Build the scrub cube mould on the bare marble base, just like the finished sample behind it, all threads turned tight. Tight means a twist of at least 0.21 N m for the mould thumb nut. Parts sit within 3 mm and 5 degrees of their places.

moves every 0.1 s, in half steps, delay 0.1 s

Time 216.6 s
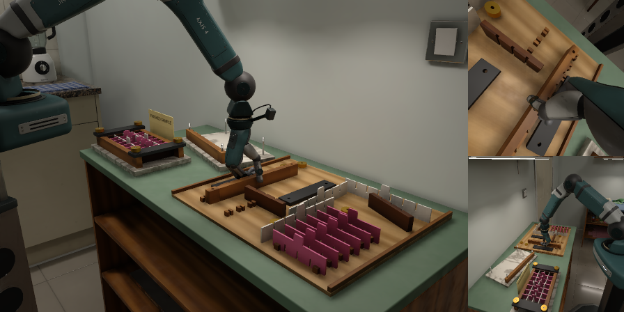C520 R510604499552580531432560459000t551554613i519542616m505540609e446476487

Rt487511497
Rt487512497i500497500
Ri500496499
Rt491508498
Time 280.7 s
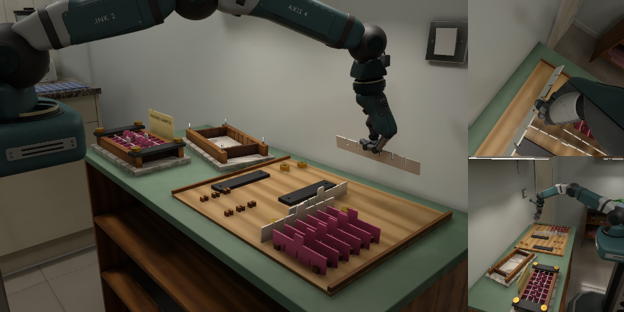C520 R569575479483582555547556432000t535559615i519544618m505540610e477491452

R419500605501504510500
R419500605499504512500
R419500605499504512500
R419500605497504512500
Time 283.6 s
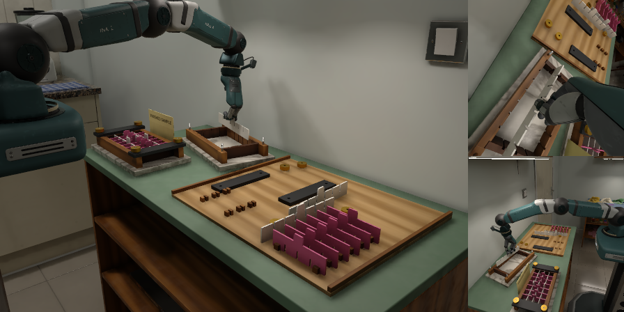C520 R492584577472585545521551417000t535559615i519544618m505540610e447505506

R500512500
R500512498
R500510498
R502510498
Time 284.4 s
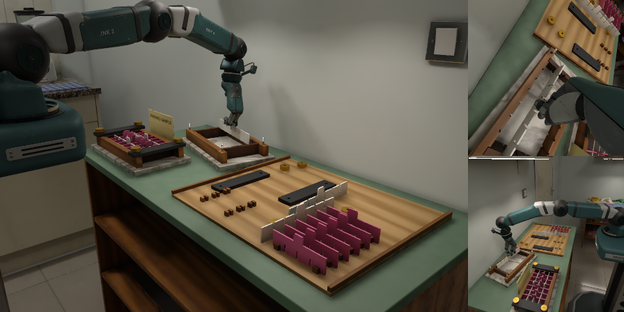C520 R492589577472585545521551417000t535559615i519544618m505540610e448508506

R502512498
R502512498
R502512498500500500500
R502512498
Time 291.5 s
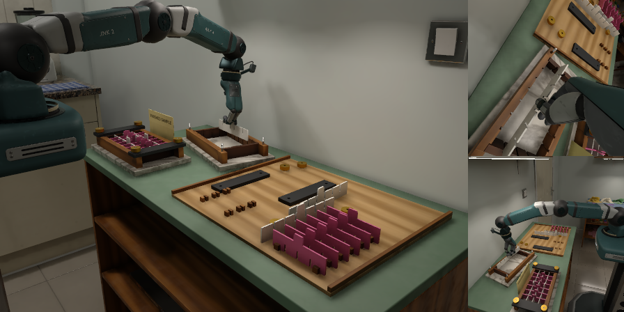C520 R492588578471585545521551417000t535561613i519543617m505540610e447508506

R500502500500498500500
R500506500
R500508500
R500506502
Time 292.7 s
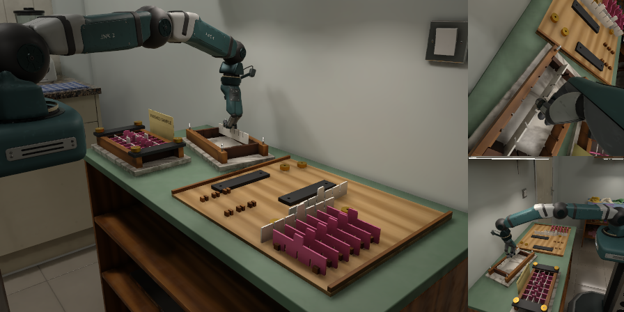C520 R492592578471585545522551417000t535561613i519543617m505540610e447511507

R502510496
R502510496
R502510496
R502510496
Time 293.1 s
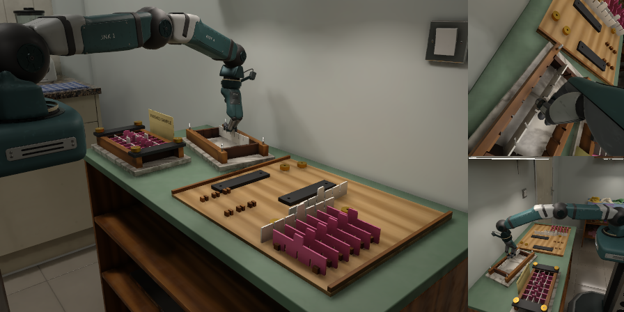C520 R492594578471585545522551417000t535561613i519543617m505540610e448512506

R500512498
R500512498
R500512498
R502510498
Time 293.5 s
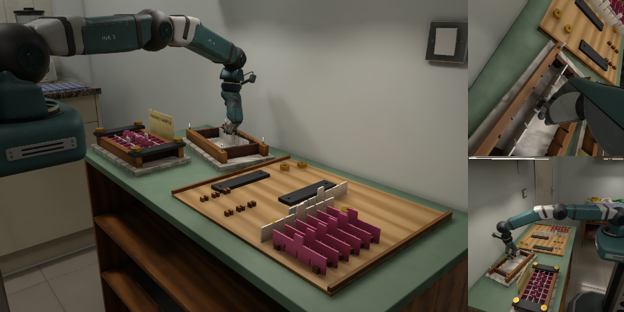C520 R492597577471585545522551417000t535561613i519543617m505540610e448513506

R500506500
hold
hold
Rt507481508i500499500
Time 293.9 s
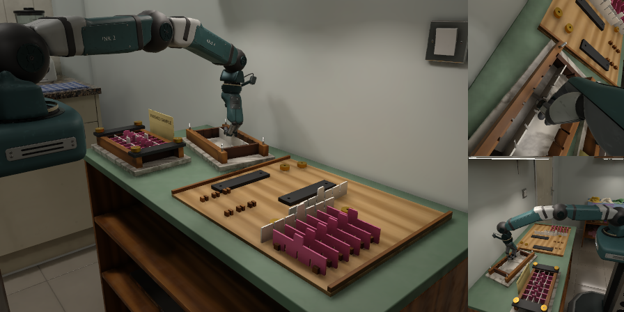C520 R492597577471585545522551417000t535561613i519543617m505540610e448514506

Rt507479508i500499500
Rt507479507i500501500
Rt508486503i500501500
Rt508500499
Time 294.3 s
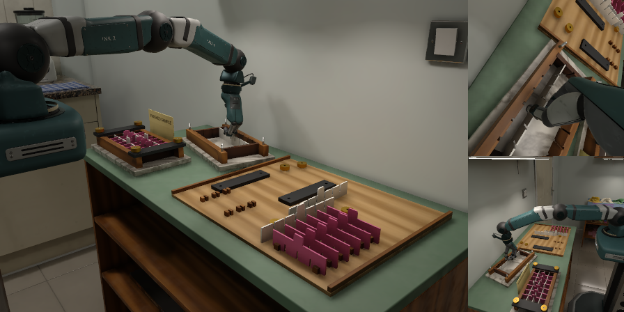C520 R492598577471585545522551417000t544539621i519542617m505540610e448514507

Rt507506496
Rt507509495
R502500500t507510494
Rt507512492
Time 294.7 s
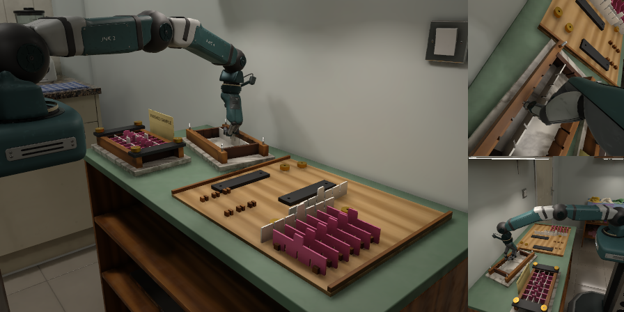C520 R492598577471585544522551417000t550545618i519542617m505540610e448514507

Rt508512491
Rt509510491
Rt509509491
Rt507508492
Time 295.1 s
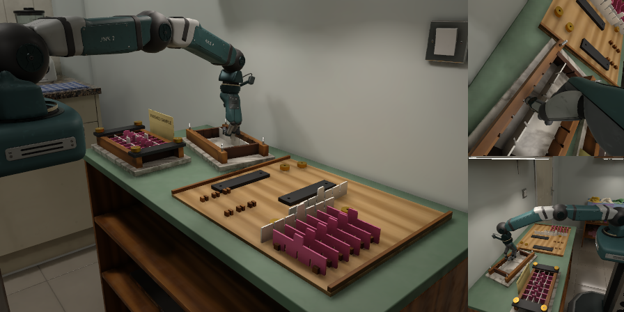C520 R491598578470585544523551417000t554550615i519542617m505540610e448514507

R510500497t505506494
Rt503505496
R510500495t501504498
Rt500503499
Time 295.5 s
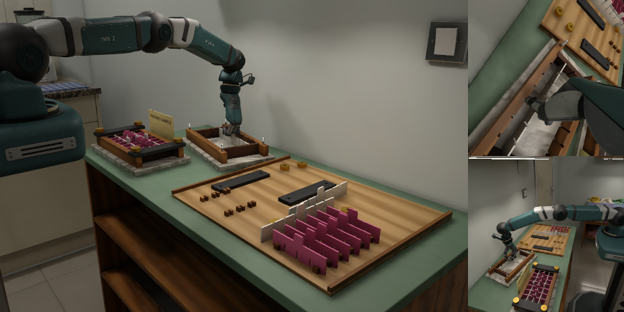C520 R491598578470585544523551417000t552549615i519542617m505540610e448514507

Rt497499503
R504500498t495498504
Rt495497504
Rt497494503
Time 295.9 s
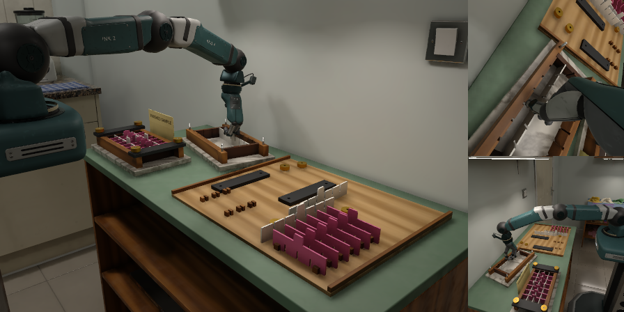C520 R492598577471585545522551417000t547546620i519542617m505540610e448514506

Rt501497500
Rt503500498
R500500500t502502498
R502500500
Rt501500499
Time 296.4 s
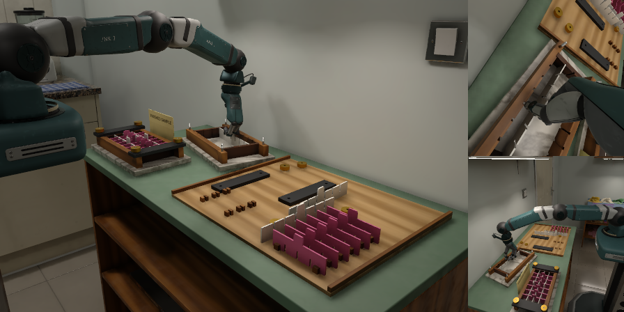C520 R492598577471585545522551417000t548545619i519543617m505540610e448514507

Rt500500499
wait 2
R500500500
hold
R498490500t501500500
R496478498
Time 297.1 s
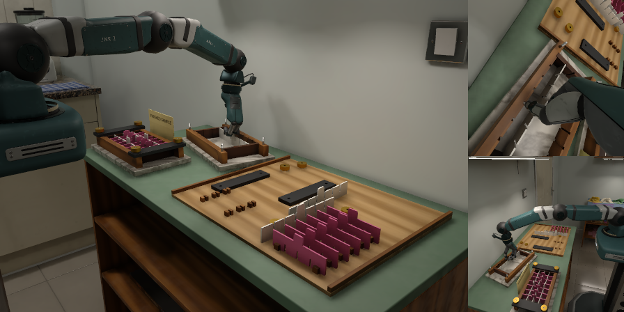C520 R492597577471585545522551417000t548545618i519543617m505540610e448513507

R498462498
R498452498t501500500
R500454500
R500464500
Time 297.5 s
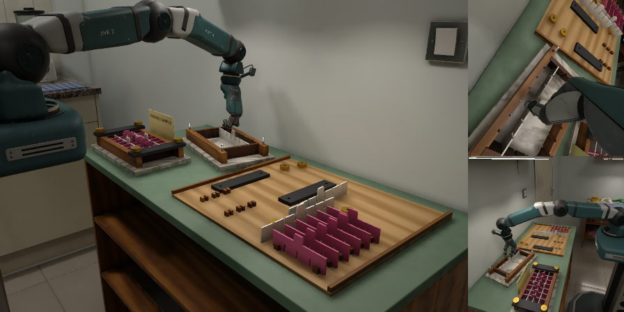C520 R492588577471585545522551417000t549545618i519543617m505540610e447507506

R500480500
hold
hold
hold
Rt497504500i500501501
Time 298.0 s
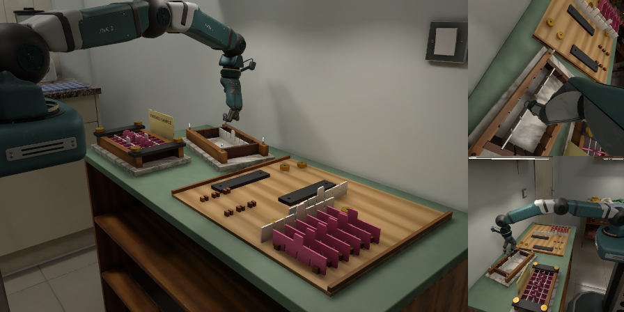C520 R492586577471585545522551417000t550545618i519543617m505540610e447505506

hold
Rt498503499
hold
Ri501500500
hold
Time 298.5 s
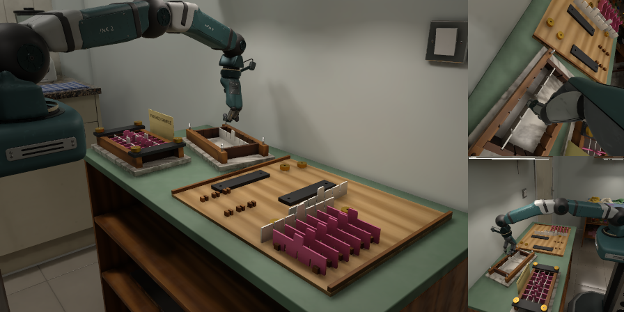C520 R492586577471585545522551417000t547549617i519544618m505540610e447505506

hold
hold
hold
R507492486500504500500
R514484469500510498500
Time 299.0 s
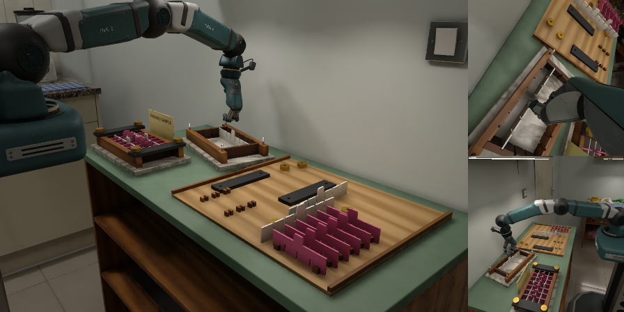C520 R492585576471585545521551417000t547549617i520543618m505540610e447504505

R528486438500520498500
R539494412500530498500
R549498395498536496500
R551498389498540496500
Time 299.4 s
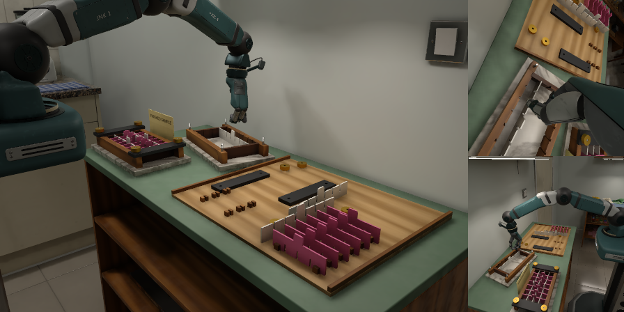C520 R500584560482585550506551414000t547549617i520543618m505540610e451489497

R551498385498540496500
R551500385498540498500
R551500387498540498500
R553500387498540498500
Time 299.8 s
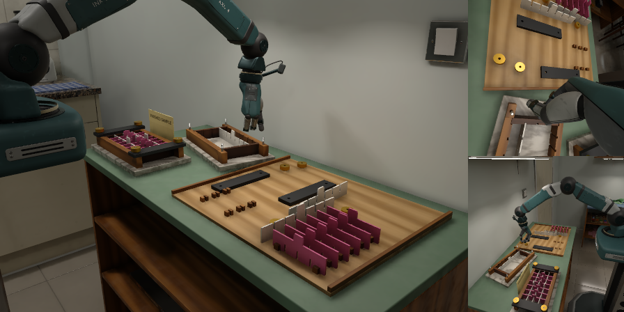C520 R512584536499586552482551416000t547549617i520543618m505540610e456478485

R553498387500540496500
R553500387500540496500
R551500389498540498500
R551500389498542498500
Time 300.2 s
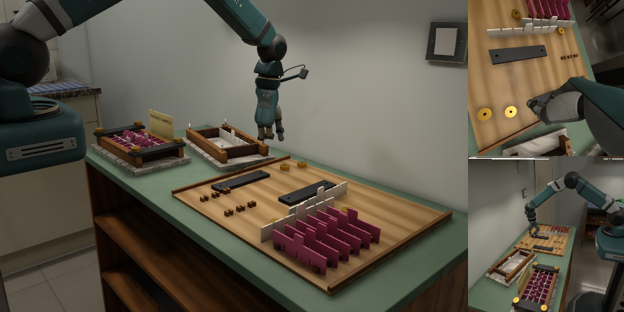C520 R524584512516586549460551424000t547549617i520543618m505540610e460474473

R553500389498540498500
R553500389498540498500
R553500389498540498500
R553502393498540498500
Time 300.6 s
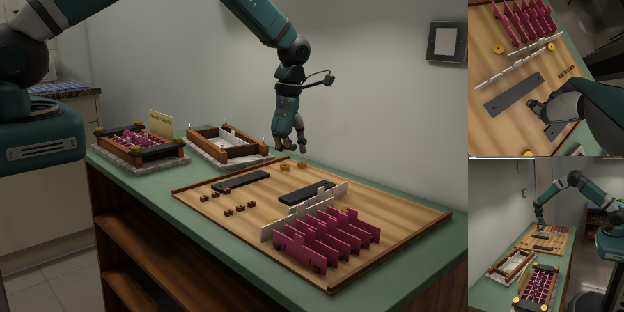C520 R536584488531586542441551438000t547549617i520543618m505540610e465473461

R548508401498538498500
R541516414500532496500
R527526448500520498500
R511532477500510500500
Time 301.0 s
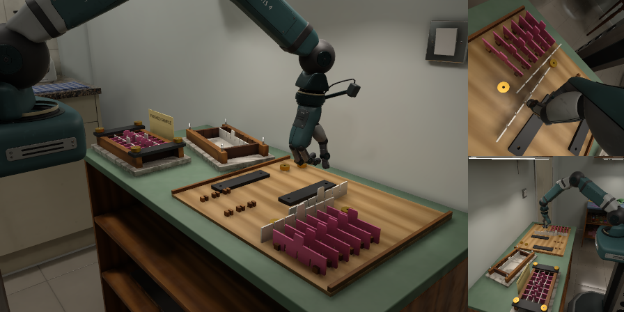C520 R545587470540585533429552452000t547549617i520543618m505540610e470477453

R502522496
R500510500
hold
hold
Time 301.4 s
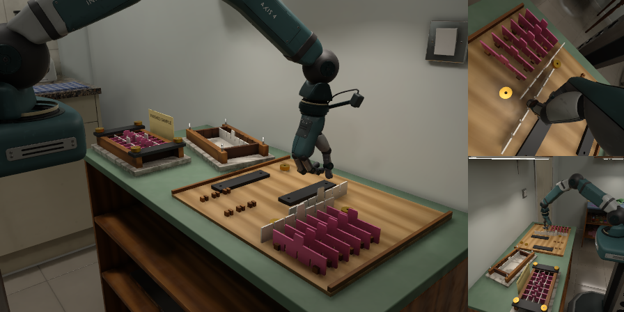C520 R545590469541585532428552453000t547549617i520543618m505540610e472479453

R502518500
R502536500
R502544500
R502538500
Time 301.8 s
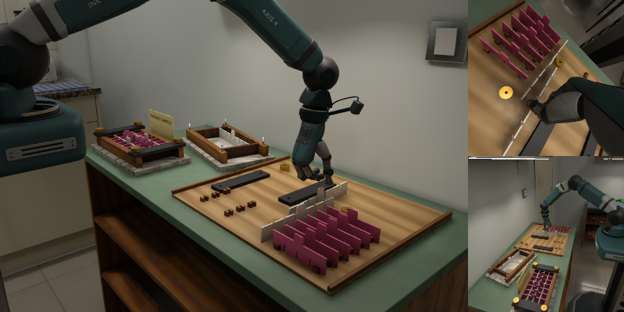C520 R546596469541585532428552453000t547549617i520543618m505540610e473483453

R500528498
R502518496
R500510496
R500504498
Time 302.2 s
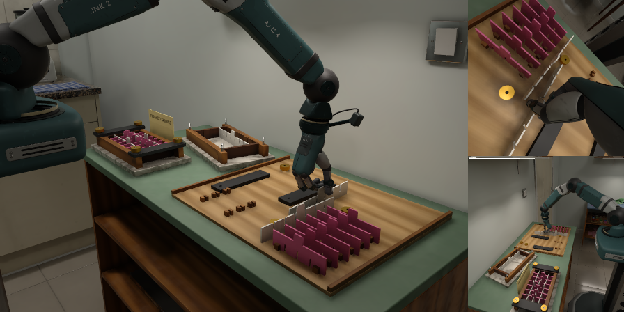C520 R546600468541585532428552453000t547549617i520543618m505540610e475486453

hold
hold
Rt491510497
hold
Rt491508498
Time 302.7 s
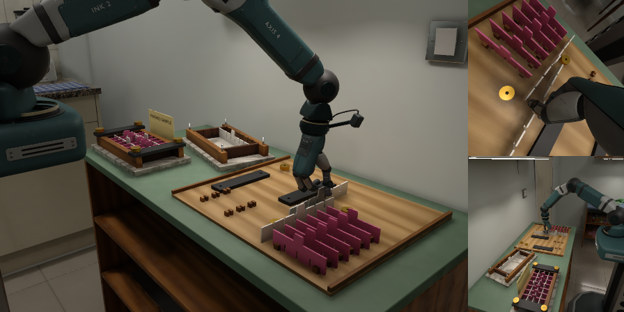C520 R546600468541585532428552453000t541555615i520543618m505540610e475486453

Rt492504499
Rt492504500i500499500
Rt492505499i500498499
Ri500497499
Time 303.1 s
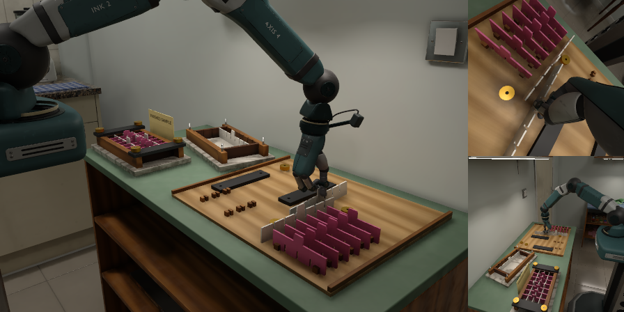C520 R546600468541585532428552453000t537557616i520544618m505540610e475486453

Rt493504499i500496498
Rt494503500i500497499
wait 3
R500490500
R500478500
R500464500
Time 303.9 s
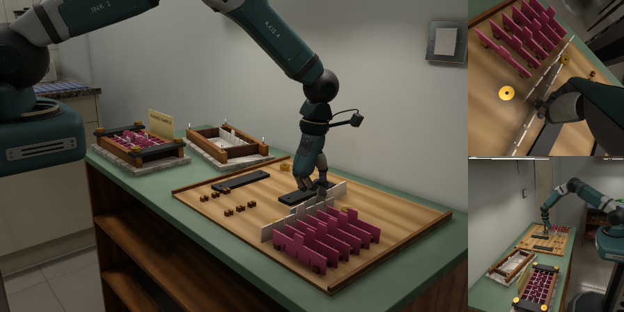C520 R546599468541585532428552453000t537557616i520545619m505540610e474484453

R500458500
R502458500
R500466500
R500478500
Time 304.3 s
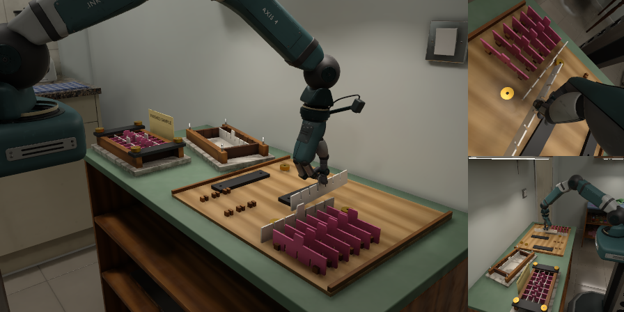C520 R546592468541585532428552453000t537557616i520545619m505540610e472480453

hold
hold
hold
R500482500500498500500
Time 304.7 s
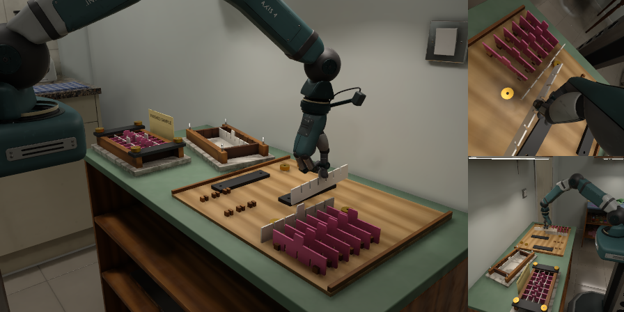C520 R546589468541585532428552453000t537557616i520545619m505540610e472479453

R498460506
R486440525500492500500
R471438548500484500500
R455458575500472502500
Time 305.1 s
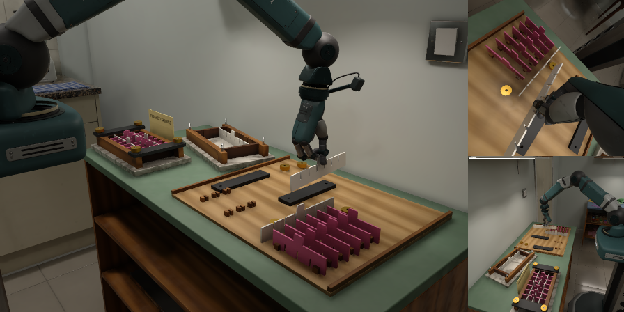C520 R543578473539585535431552449000t537557616i520545619m505540610e467472454

R446482593500466502500
R441496605500464502500
R439498606500462502500
R437500606500462504500
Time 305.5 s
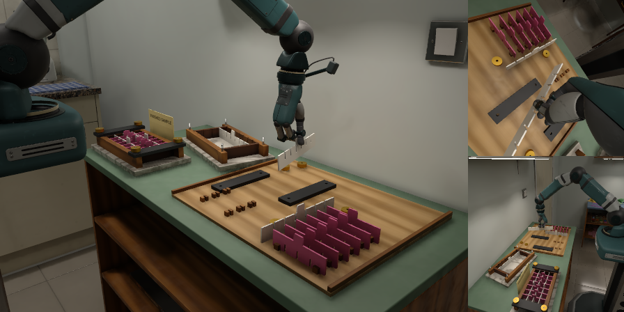C520 R531576495528585544446552434000t537557616i520545619m505540610e460468464

R439500604500462504500
R441500605500462502500
R441500605502462502500
R441500605502462502500
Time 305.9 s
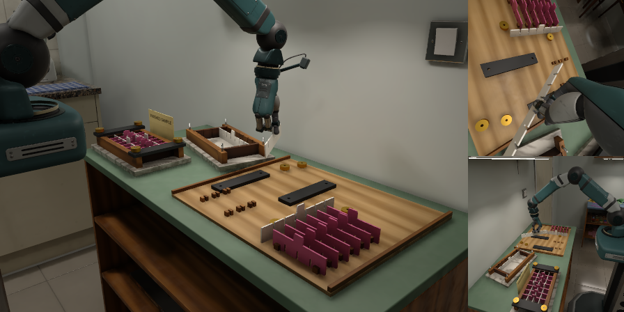C520 R519576515515586549462551423000t537557616i520545619m505540610e456468471

R441500607500462502500
R441500605500464502500
R443500605500464502500
R443500605500462502500
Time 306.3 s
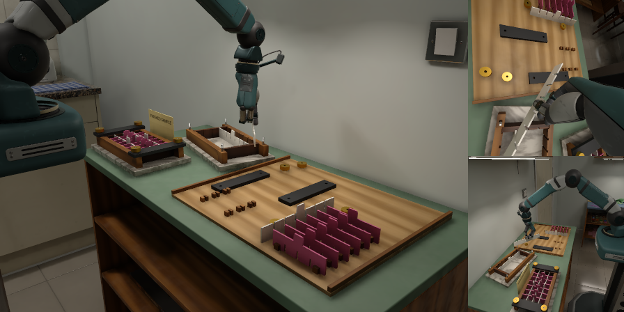C520 R504576540498586551485550415000t537557616i520545619m505540610e450472485

R441500607500462502500
R441500609500462502500
R443504605502464502500
R452518591502468502500
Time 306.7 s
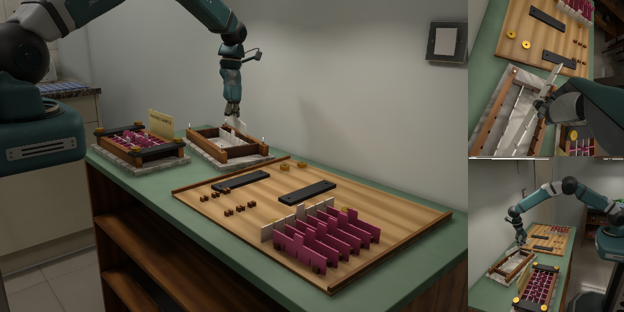C520 R491576563482586549508550414000t537557616i520545619m505540610e445481497

R462534572500474502500
R477542543500484502500
R493538518
R500522502
